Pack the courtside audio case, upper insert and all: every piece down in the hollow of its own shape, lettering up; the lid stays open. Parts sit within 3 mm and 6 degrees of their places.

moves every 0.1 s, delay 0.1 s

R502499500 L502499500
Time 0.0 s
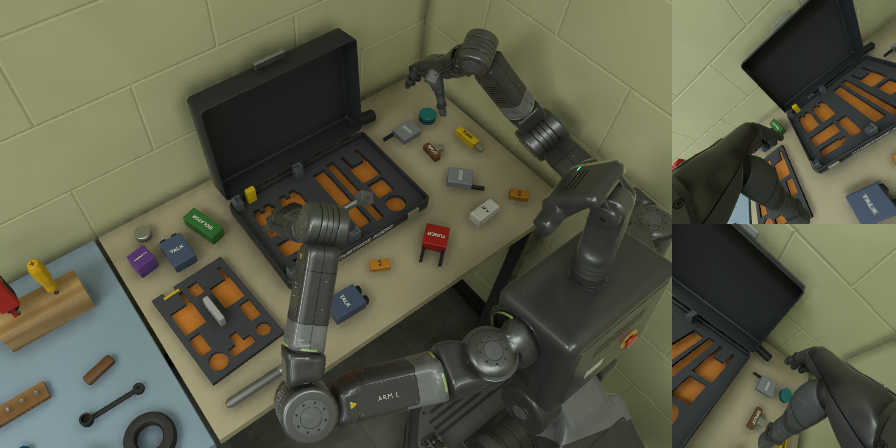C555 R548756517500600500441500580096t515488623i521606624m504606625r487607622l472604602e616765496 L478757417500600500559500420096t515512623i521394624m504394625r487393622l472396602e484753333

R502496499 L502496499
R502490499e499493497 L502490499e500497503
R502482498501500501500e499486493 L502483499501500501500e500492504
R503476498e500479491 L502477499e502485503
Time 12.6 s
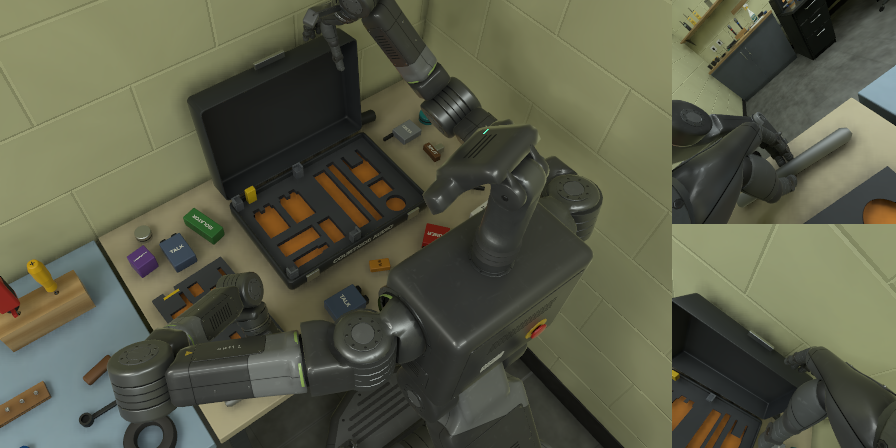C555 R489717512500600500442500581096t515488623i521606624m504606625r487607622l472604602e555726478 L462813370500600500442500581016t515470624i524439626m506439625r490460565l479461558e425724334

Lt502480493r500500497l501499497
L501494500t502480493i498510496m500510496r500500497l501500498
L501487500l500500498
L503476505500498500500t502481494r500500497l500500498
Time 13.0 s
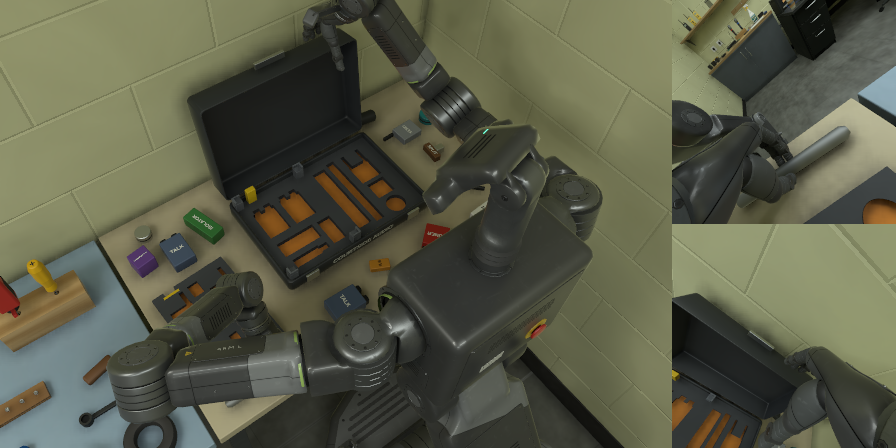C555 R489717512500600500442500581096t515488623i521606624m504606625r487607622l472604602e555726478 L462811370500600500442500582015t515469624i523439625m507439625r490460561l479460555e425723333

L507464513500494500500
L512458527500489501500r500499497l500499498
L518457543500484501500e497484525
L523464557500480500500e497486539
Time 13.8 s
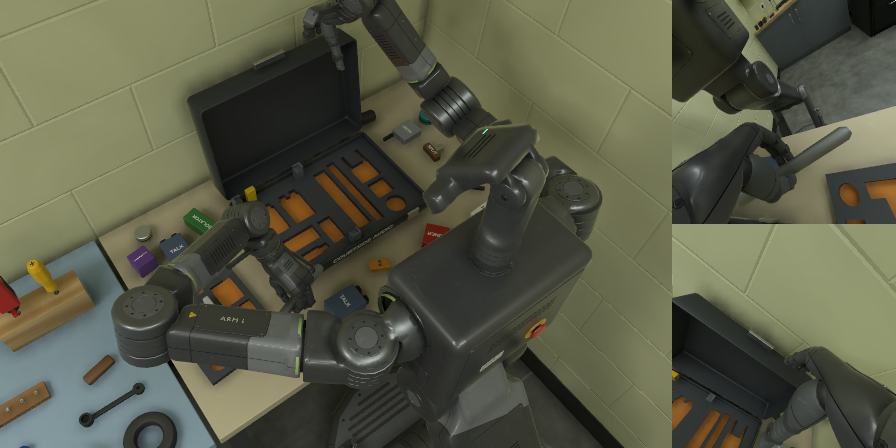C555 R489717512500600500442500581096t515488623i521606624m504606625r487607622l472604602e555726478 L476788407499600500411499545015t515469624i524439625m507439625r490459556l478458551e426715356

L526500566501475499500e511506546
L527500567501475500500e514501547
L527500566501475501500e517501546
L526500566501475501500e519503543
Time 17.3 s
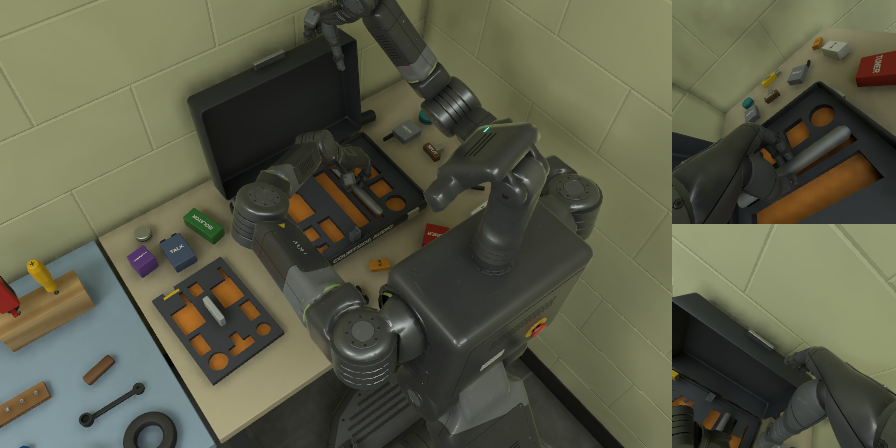C555 R490717512500600500442500581096t515488623i521606624m504606625r487607622l472604602e555726478 L507805491500600500420500440015t516469624i524439625m507439625r490457556l478458551e462728411

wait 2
L501500499
L501502499500501500500
L501503499
L500504498
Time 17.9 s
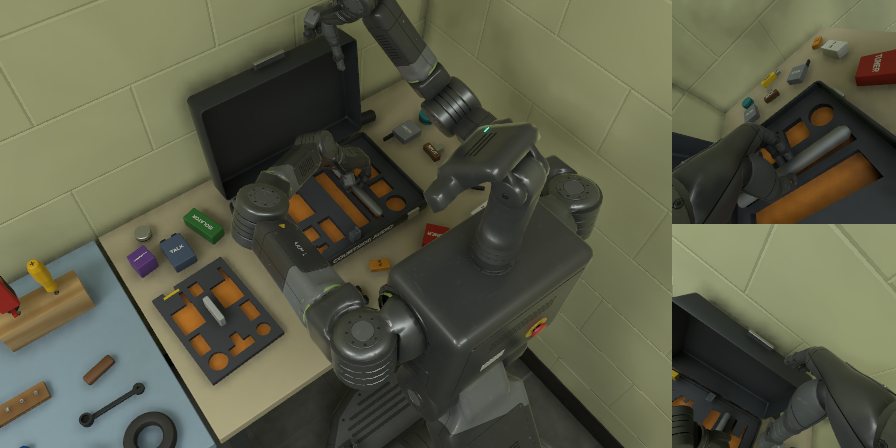C555 R490717512500600500442500581096t515488623i521606624m504606625r487607622l472604602e555726478 L507806491500600500419500441015t516469624i524439625m507439625r490457556l478458551e462729411

L500503499
hold
hold
hold
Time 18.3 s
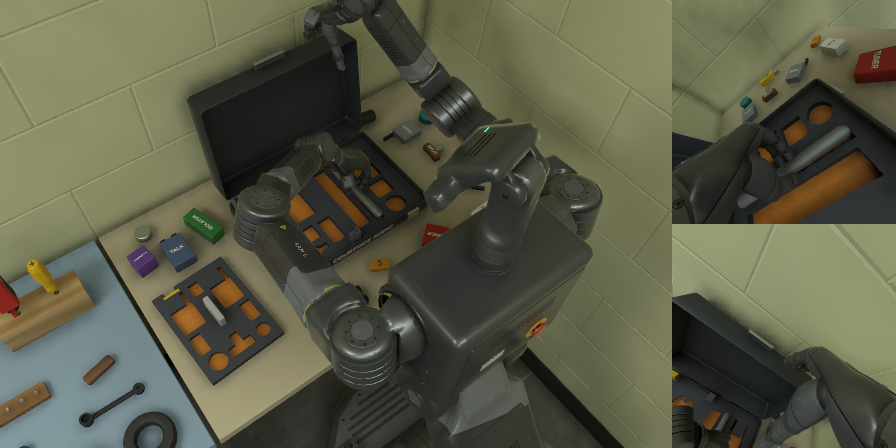C555 R490717512500600500442500581096t515488623i521606624m504606625r487607622l472604602e555726478 L507808491500600500419500441015t516469625i524439625m507439625r490457556l478458551e462730411

L500500498t501490497i499505498m499505498
Lt501500500i500501500m500501500
Lt500501500i500499500m500499500
L500499498t500502500i500498500m500498500
Lt500502500i500498500m500498500
L500497499t500503500i500497500m500497500e501497501
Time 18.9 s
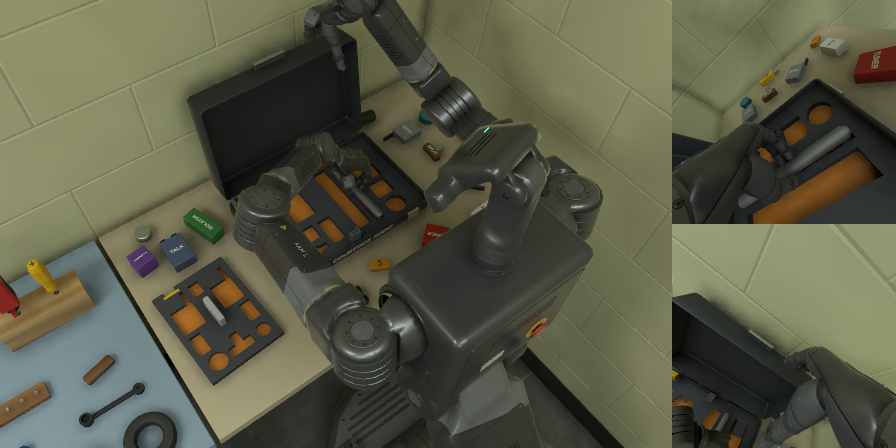C555 R490717512500600500442500581096t515488623i521606624m504606625r487607622l472604602e555726478 L507808491500600500419500441019t516471625i524437625m507437626r490457556l478458551e462730411

L500491499t500505500i500496500m500496500r500502504l500501503e500492501
L500485499t499502500
L500485499r500502507l501502506
L501489498
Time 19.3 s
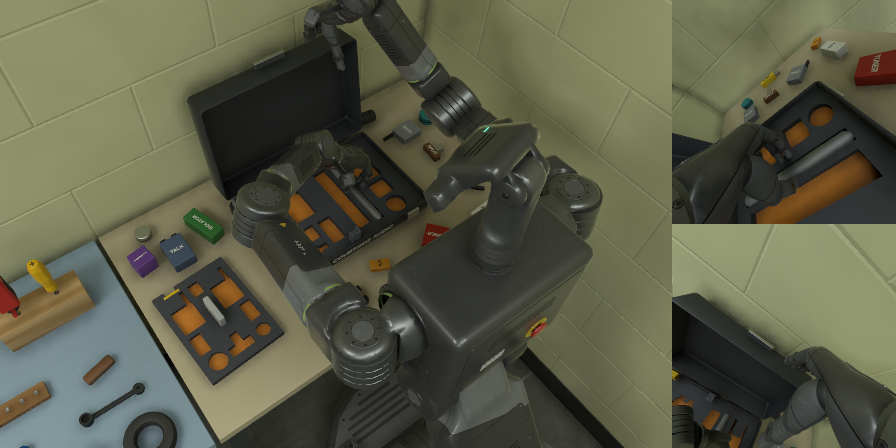C555 R490717512500600500442500581096t515488623i521606624m504606625r487607622l472604602e555726478 L507804491500600500419500441027t516475625i524433625m507433626r490459559l478460554e461726411

L500493499t500499500r500501504l500500503
Ll500500502
Lr500500502l500500502
hold
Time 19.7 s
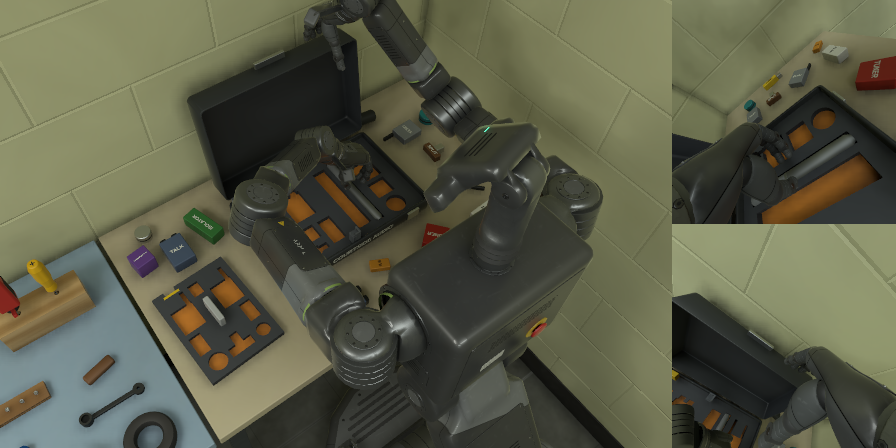C555 R490717512500600500442500581096t515488623i521606624m504606625r487607622l472604602e555726478 L507802491500600500419500441026t515474625i524433625m507433626r490460564l478461558e461726411

Lr500500502
Lt500494500i499506500m500506500
L500500499
L500502499500501500500t500495500i500506500m500506500
L500503499t500495500i500504500m500504500
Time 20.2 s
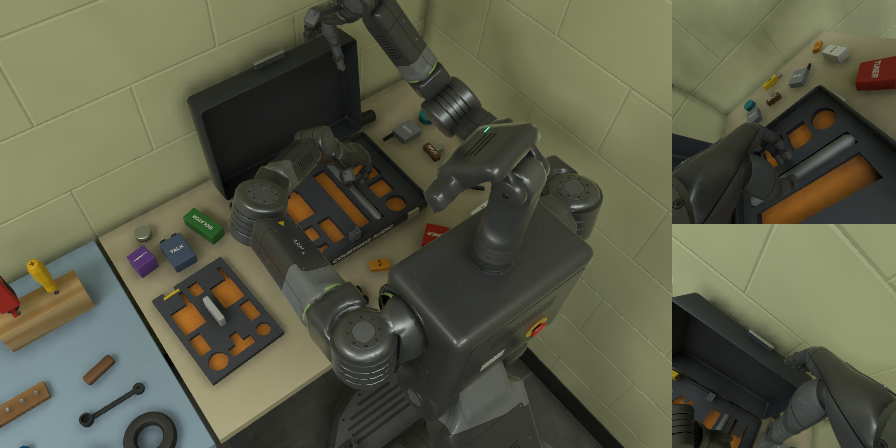C555 R490717512500600500442500581096t515488623i521606624m504606625r487607622l472604602e555726478 L507802491500600500419500441016t515469625i523438626m507438626r490460566l478461559e461726411

L500505499t500495499i500503499m499503499r500500499
L500508499t500498500i500502500r499500500
L501509498
L501507498
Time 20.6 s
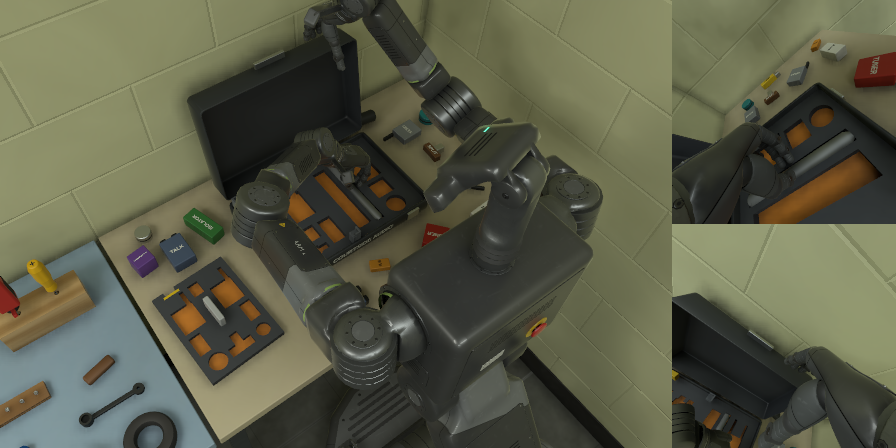C555 R490717512500600500442500581096t515488623i521606624m504606625r487607622l472604602e555726478 L507806491500600500419500442008t515465624i524442625m506442625r490460566l478461559e462729411

L500504499m500500501
L500503499
L500503499
L500503498t499499500
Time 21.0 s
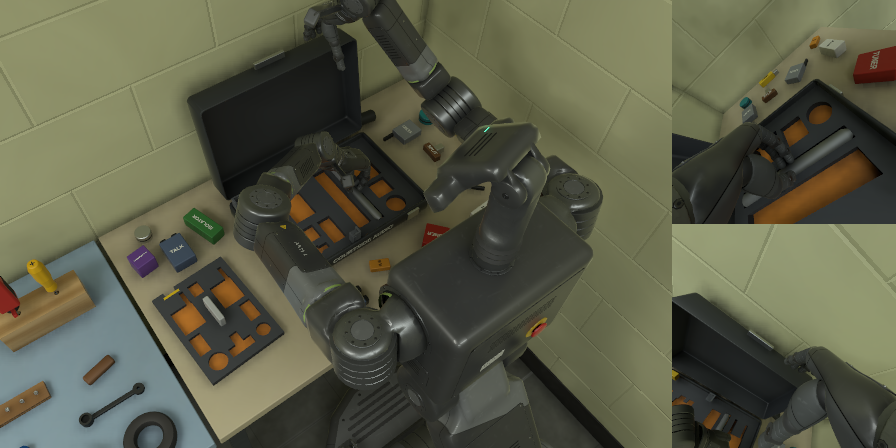C555 R490717512500600500442500581096t515488623i521606624m504606625r487607622l472604602e555726478 L507807491500600500419500442008t516465625i524442626m506442626r490460566l478461559e463730412

L500503498m501500500
hold
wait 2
Lt499499499
Li500500499
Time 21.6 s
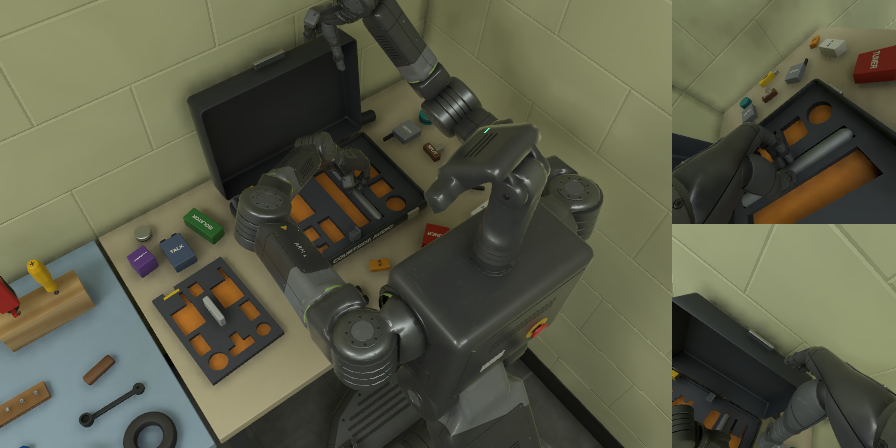C555 R490717512500600500442500581096t515488623i521606624m504606625r487607622l472604602e555726478 L507808491500600500419500442008t515465625i524442626m507442626r490460566l478461559e463730412

Lm500500499
L500503498
Li500499500
Lt500496499i499502500m499503500r500499499
Rr500499500 Lt500494498i499503499m499504499r501500497l501500498
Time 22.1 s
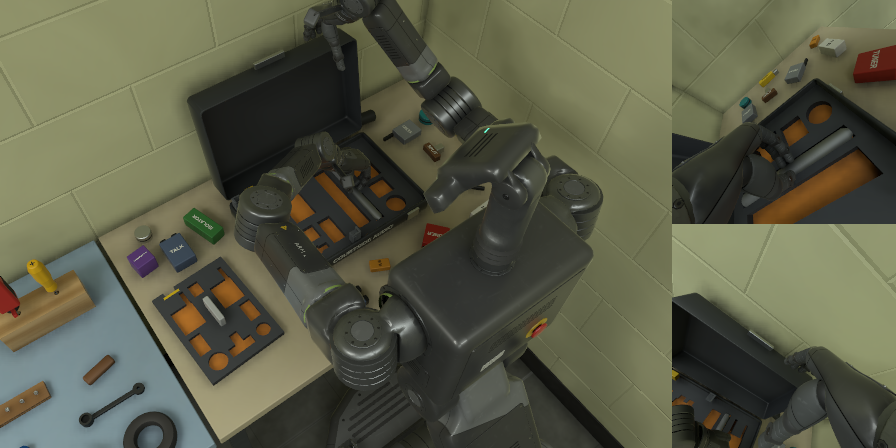C555 R490717512500600500442500581096t515488623i521606624m504606625r487607622l472604602e555726478 L507808491500600500419500442009t515465624i524441625m507441625r490460566l478461559e463730412

Ri501500500m501500500r500480501l501492504
Ri502500500m502500500r501448487l503463506 Lr500500497l501500497
Ri502500500r502438457l507439486 Lr500500497
Rr502460447l506448460 Lt500495499i500502500l500500498
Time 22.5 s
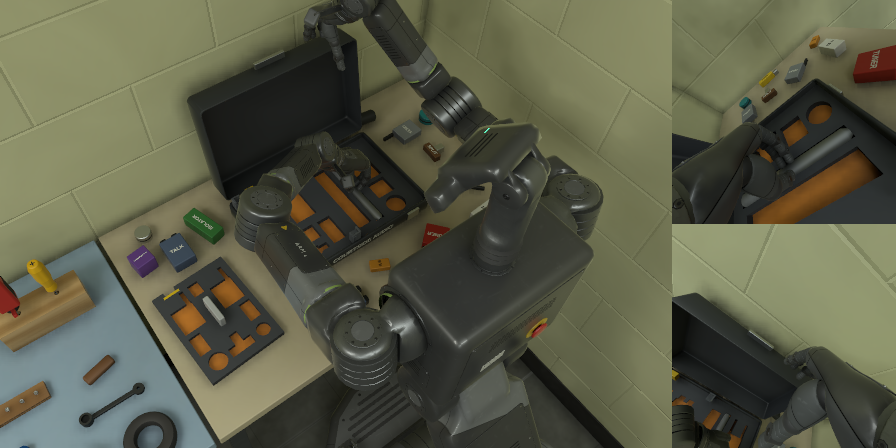C555 R490717512500600500442500581096t515488623i522605624m505606625r488580621l473590608e555726478 L507808491500600500419500442007t515464623i523442625m506442625r490460563l479461557e463731412

Rl504475456
Rr501499488l500497472 Lr500499499l500499499
Rr500500498l500500492
Rt500502501i500494501m500497500r500500497l500501496 L500501498t500496499m500503499
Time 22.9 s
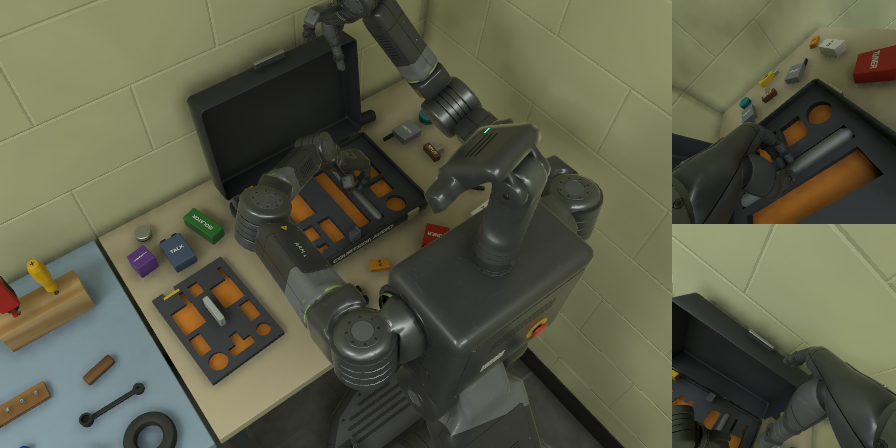C555 R490717512500600500442500581096t515488623i523606624m506606625r490540569l478539562e555726478 L507808491500600500419500442007t515464624i524442625m506442625r491460561l479460555e463730412

R504503499t500508501i500489501m500492500 L499494498499500500500t500499500i500501500m500501500l500501500
R510508499t500511501i501486501m500488500e512508506 L498484497t500501500i500499500m500499500r500501501
R526516500t500512501i501489500m500488500e531516514 L491469494t500502500i500498500m500498500
R542522501t500507500i500496500m500490500e552518521 L481457488t500507500i500493500m500493500r500500502l500500502
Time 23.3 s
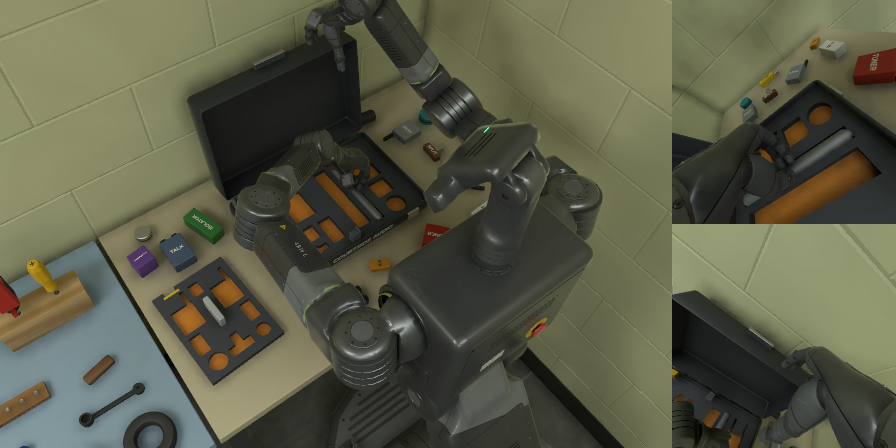C555 R492720512500600500442500581082t515497624i524592626m506596625r490540566l478539560e561729481 L507804491500600499419500442007t515464624i524442625m506442625r491460561l479460555e460726410

R557530505t500505500i500498500m500495500e574518523 L465452478t500513500i500488500m500488500r500500502
R565537510t500501500m501500500e592512520 L452452469t500516500i500484500m500485500r500499503
R568544516t500506500i500495500m500497500r500500499l501500499e593516509 L443462463m500489500r500500502l500500502
R567550522t500502500i500499500m500499500l501500500e584524496 L440473462r500500502
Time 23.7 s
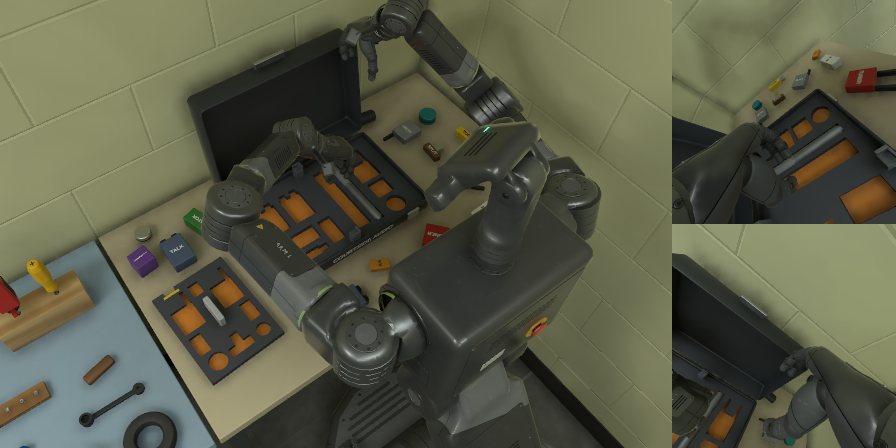C555 R512731515500600501442499581071t515503624i524589626m506590625r490540566l478539560e585734488 L494787484500600500419500442031t515476624i524430625m506430625r491460563l478460557e449716402

R562553529t500506500i500499500m500497500e572527487 L444485465r499500502l500500502
R556554536t500499500i500502500m501500500e560524482 L454494471t500501501
R552557544m501500500e547522481 L470500480
R548557550m500501500 L484500490
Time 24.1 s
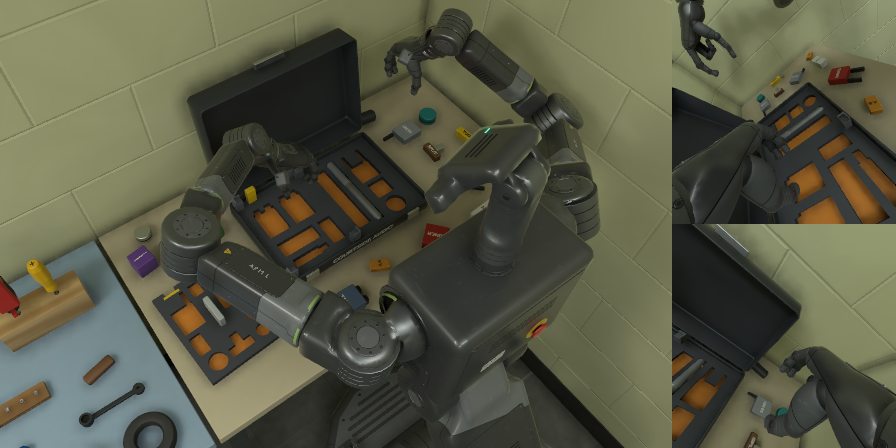C555 R540756529500600500441500581065t515507625i524587626m507588625r490540566l479539560e620746482 L470780469500600500419500442044t515483624i524424625m506424625r490460566l478460559e435713383

R542558554 L494500496
R536556555
R526554547
R516551534
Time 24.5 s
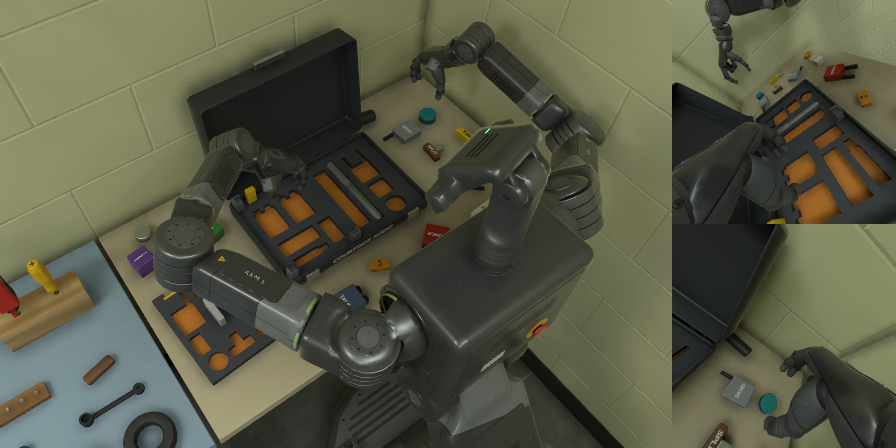C555 R557780551500600499442501581068t515505624i524588626m506588625r490540566l479539560e624751479 L468780467500600500419500442044t515483625i524424625m506424625r490460566l478460559e434713382

R506547518
R502541507
R499534500 L500499498
R499528499
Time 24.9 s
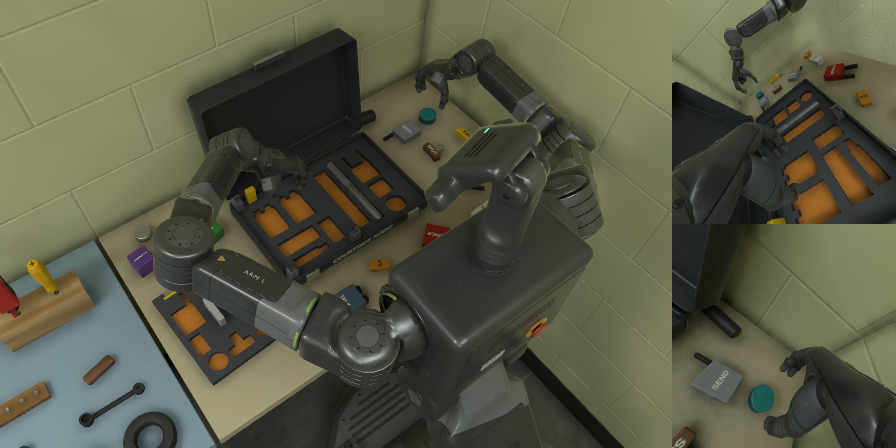C555 R560799559500600499442500581068t515505624i524588626m506588625r490540566l479539560e621757477 L468780467500600499419500442044t515483625i524424625m506424625r490460566l478460559e434713382

R498519498
R499512499
R499504499
hold
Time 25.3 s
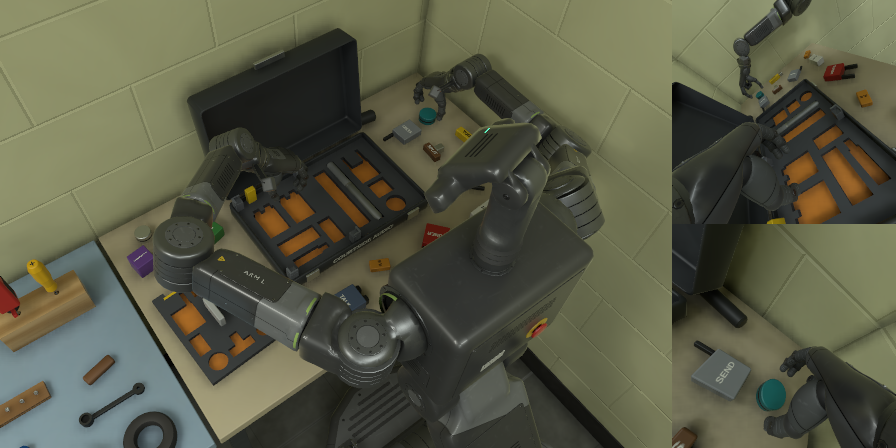C555 R560807559500600500442500581068t515505624i524588626m506588625r490540566l479539560e620759476 L468780467500600499419500442044t515483625i524424625m506424625r490460566l478460559e434713382

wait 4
R500498498
R499497498
hold
hold
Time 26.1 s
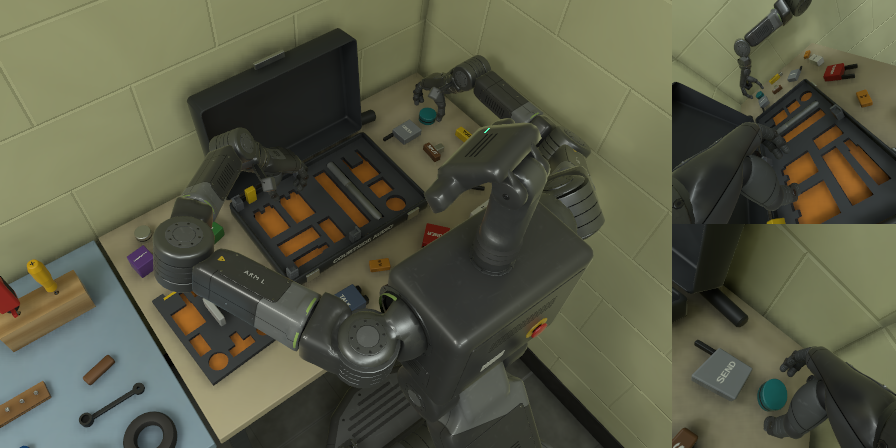C555 R560806559500600500442500581068t515505624i524588626m506588625r490540566l479539560e620759476 L468780467500600499419500442044t515483625i524424625m506424625r490460566l478460559e434713382

R500498498
hold
R500499498t500502500i500499500m500498500
R500504499t500505500i500496500m500495500
R500509499m500495500
R500510498t500504500i500496500m500495500
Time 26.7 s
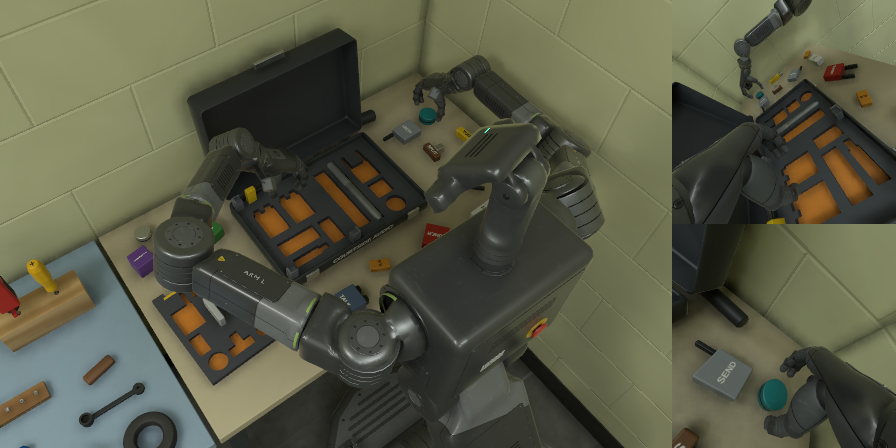C555 R560808559500600500442500581062t515508625i524586626m506585625r490540566l479539560e620760476 L468780467500600499419500442044t515483625i524424625m506424625r490460566l478460559e434713382

R500508498t500504500i500496500m500495500
R500504499t500504500i500496500m500495500
Rt500504500i500495500m500495500
Rt500504500i500495500m500495500
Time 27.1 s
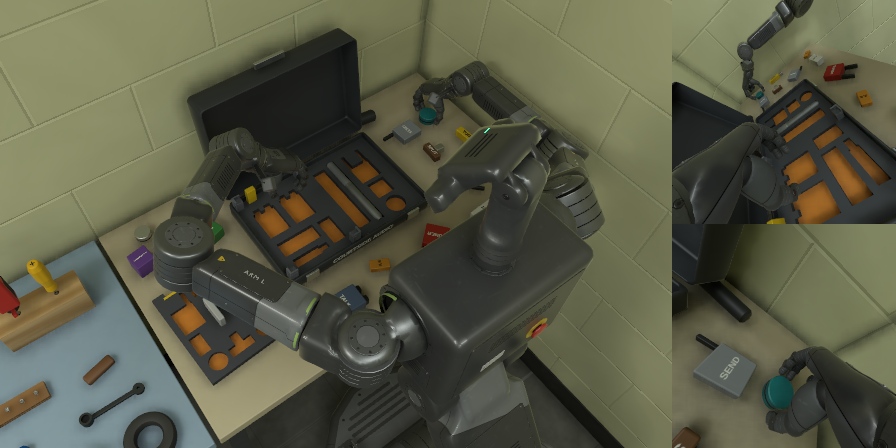C555 R560811559500600500442500581052t515513625i524581626m506579625r490540566l479539560e619761475 L468780467500600499419500442044t515483625i524424625m506424625r490460566l478460559e434713382

Rt500504500i500495500m500495500
Rt500504500i500494500m500495500
Rt499504500i500494500m500495500
Rt499499500i500494500m500500499
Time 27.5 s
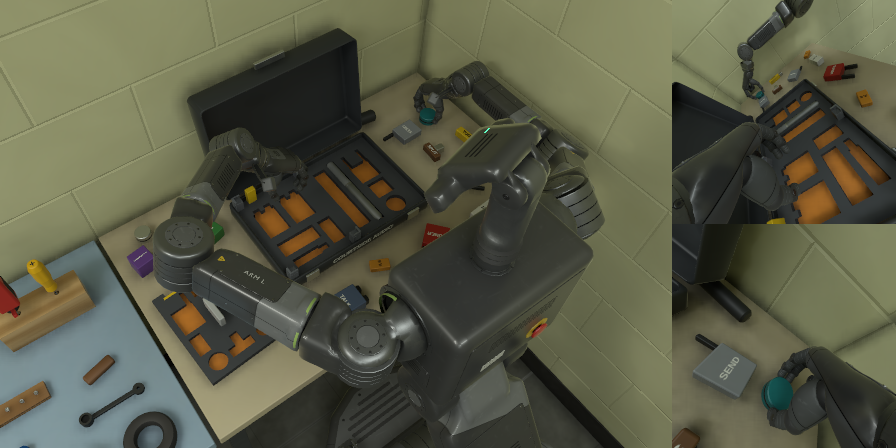C555 R560811559500600500442500581042t516517625i524574626m506574626r490540566l479539560e619761475 L468780467500600499419500442044t515483625i524424625m506424625r490460566l478460559e434713382

Rt500503499i500498499m500498499
Rt501512498i499496499m500495498r500501498l500500498
Rt502520496i499493498m500491498r500500497
Rt502522496i499491498m500490497r500500497l501500497
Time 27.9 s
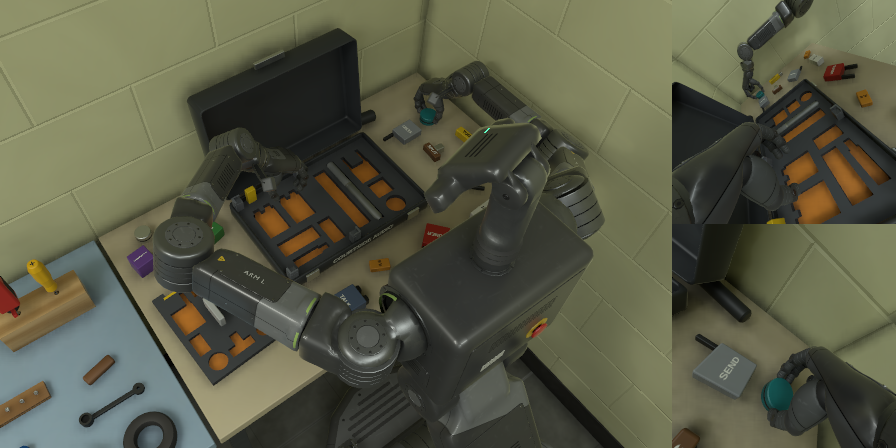C555 R560811559500600500442500581041t515517624i524572625m506573625r490540565l479540559e619761475 L468780467500600499419500442044t515483625i524424625m506424625r490460566l478460559e434713382

R500495498500499500500t502520496r500500497
R499488496500498500500t502520496i499490498m499489497r500500497l501500498
R496479489501494500500r500500497l500500498
R491471475500487500500r500500497l500500498
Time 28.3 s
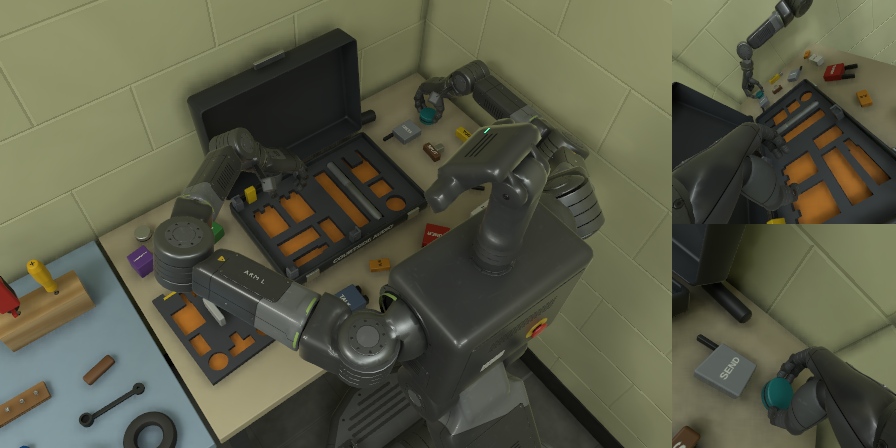C555 R560808558500600500440500580039t516518624i524572625m506572625r490540561l479540556e621759476 L468780467500600499419500442044t515483625i524424625m506424625r490460566l478460559e434713382

R486470459500477500500
R481476444500468500500t501521496r500501497l500501498
R478487434500463500500
R476494429499460499500
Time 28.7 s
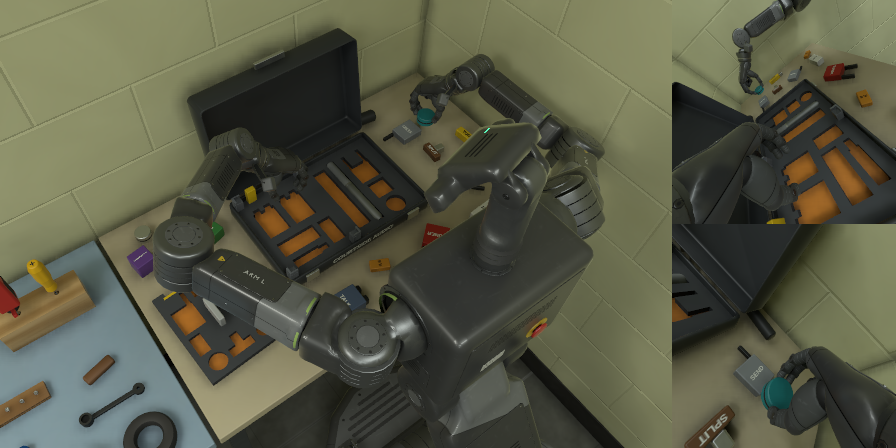C555 R554798540500600501416500554038t516518624i524572625m506572625r490540558l479540553e630757473 L468780467500600499419500442044t515483625i524424625m506424625r490460566l478460559e434713382

R475498429499459499500r500501499l500501498
R474500428499458500500e500502498
R475500428499459500500
R475499429499459500500r499501499
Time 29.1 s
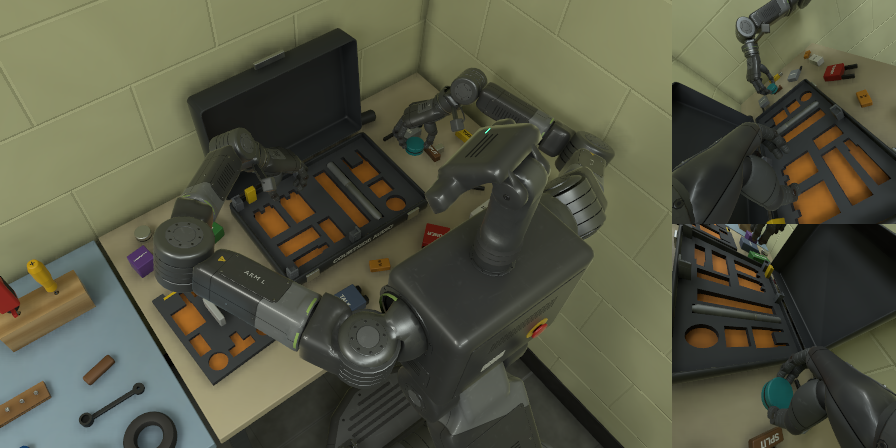C555 R544798512501600501400501500038t516518624i524572625m506572625r490541557l478541551e631758472 L468780467500600499419500442044t515483625i524424625m506424625r490460566l478460559e434713382

R476501431499460500500
R479505439499465500500
R484507453499473500500
R489508471499483500500
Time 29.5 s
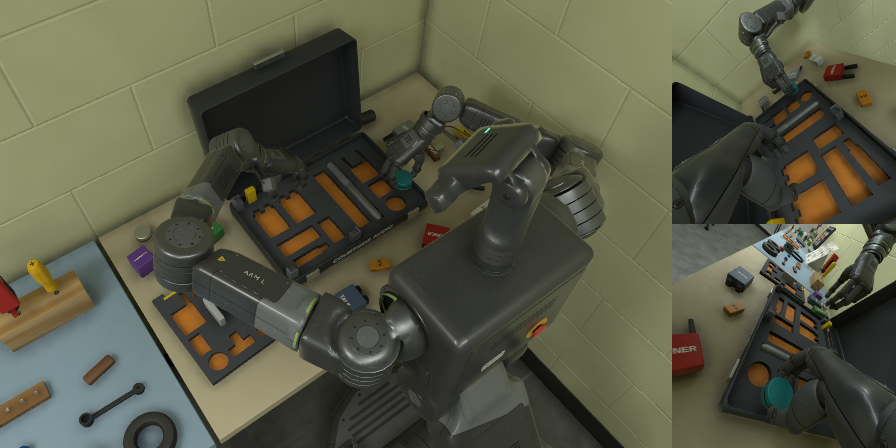C555 R535799486501600501413501450038t516518624i524572625m506572625r490542556l478542551e624763472 L468780467500600499419500442044t515483625i524424625m506424625r490460566l478460559e434713382

R495506486499492500500
hold
hold
hold
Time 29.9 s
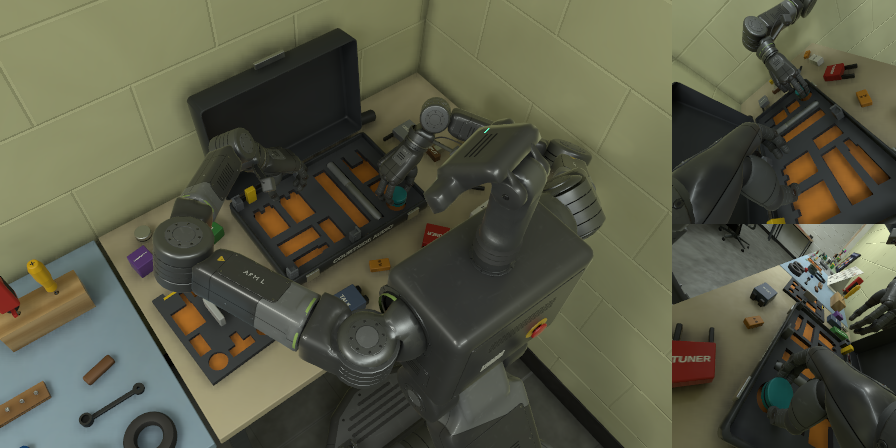C555 R533801481501600500419501441038t516518624i524572625m506572625r490542556l478542551e622764472 L468780467500600499419500442044t515483625i524424625m506424625r490460566l478460559e434713382

hold
hold
R500500499
Rt500520496r500501500
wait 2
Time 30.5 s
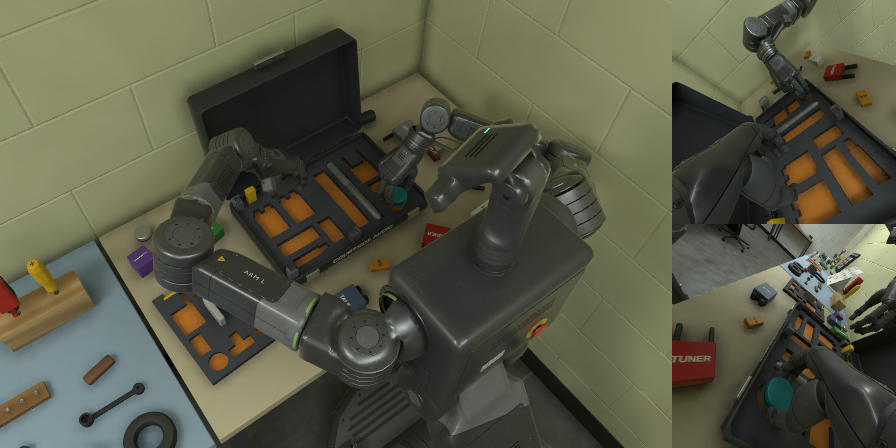C555 R533802481500600500419501441038t515518624i524572625m506572625r490543556l478542551e622764472 L468780467500600499419500442044t515483625i524424625m506424625r490460566l478460559e434713382

R500502499
R500504500
R500504499
hold
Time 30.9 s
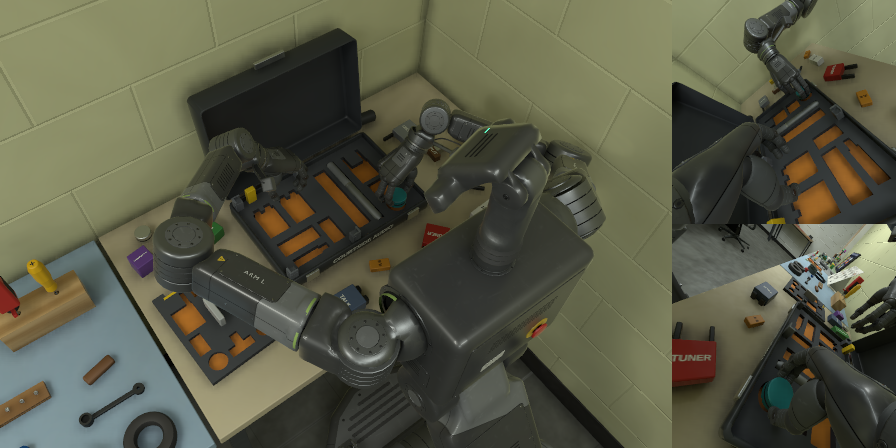C555 R533803481501600500419501441038t515518624i524572625m506572625r490543556l478542551e622764472 L468780467500600499419500442044t515483625i524424625m506424625r490460566l478460559e434713382

R500499499
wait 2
R499499499
R499501499
R499503498
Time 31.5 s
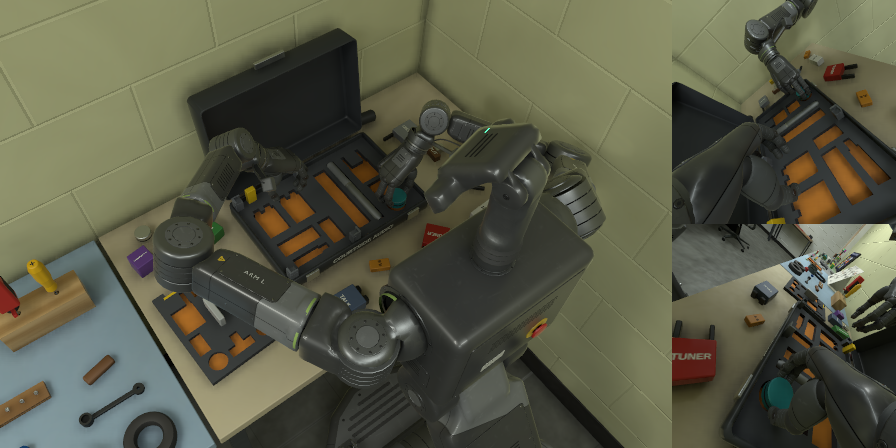C555 R533804481500600500419501441038t515518624i524572625m506572625r490543556l478542551e622765472 L468780467500600499419500442044t515483625i524424625m506424625r490460566l478460559e434713382

R500504498
R500504499
R500504499
R500504499
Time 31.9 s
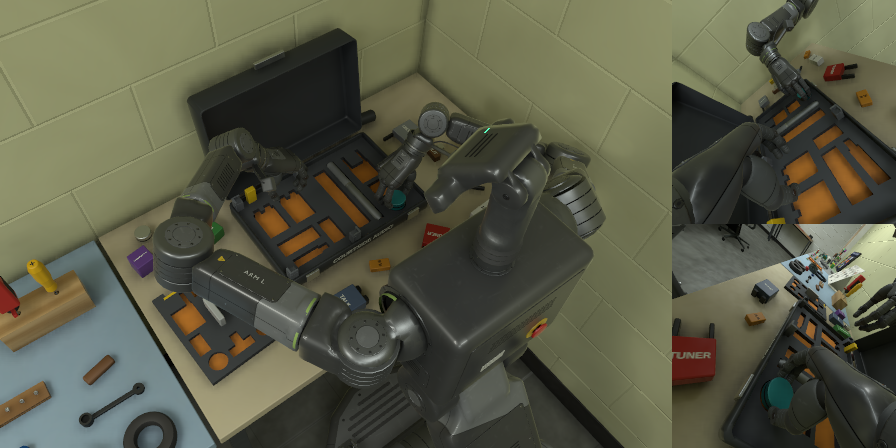C555 R533805481500600500419500441038t515518624i524572625m506572625r490543556l478542551e622765471 L468780467500600499419500442044t515483625i524424625m506424625r490460566l478460559e434713382

R501504499
R501503499
hold
R500499499
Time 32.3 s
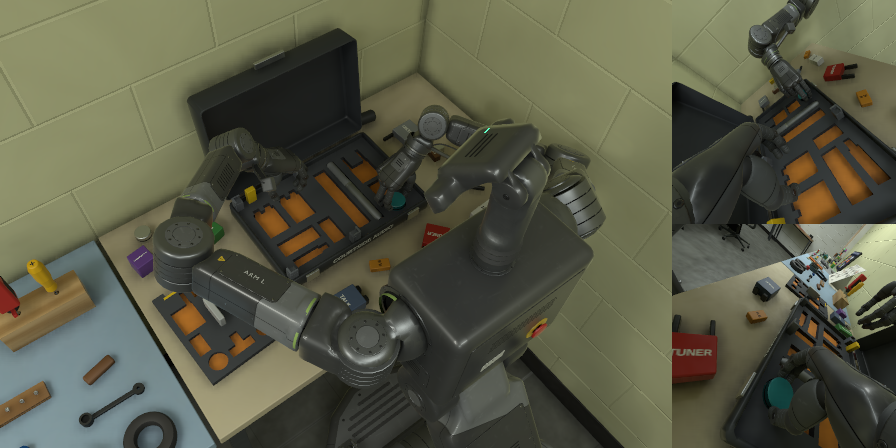C555 R533807481500600500419500441038t515518624i524572625m506572625r490543556l478542551e622766471 L468780467500600499419500442044t515483625i524424625m506424625r490460566l478460559e434713382

hold
hold
hold
Rt501519496i498491498m501490497
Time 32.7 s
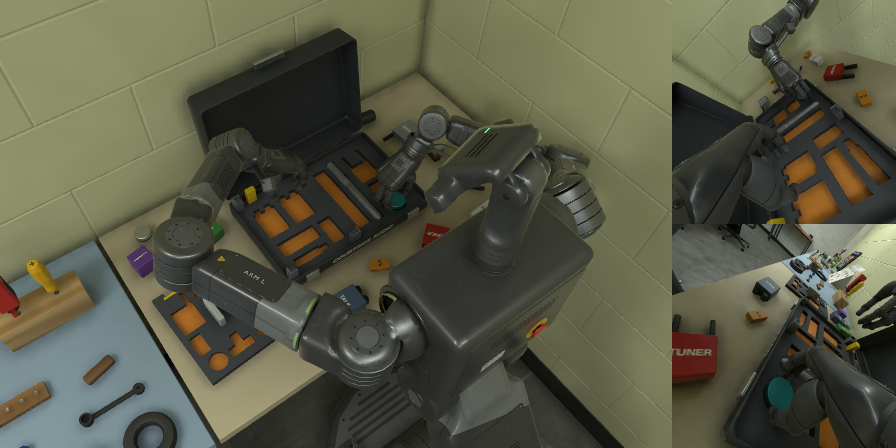C555 R533807481500600500419500441038t515518624i524572625m506572625r490543556l478542551e622766471 L468780467500600499419500442044t515483625i524424625m506424625r490460566l478460559e434713382

R500500499t500508499i499496499m500495499
Rt500499500i500501500m499500500
R500499499m499501500
Rt500499500i500502500m500502500
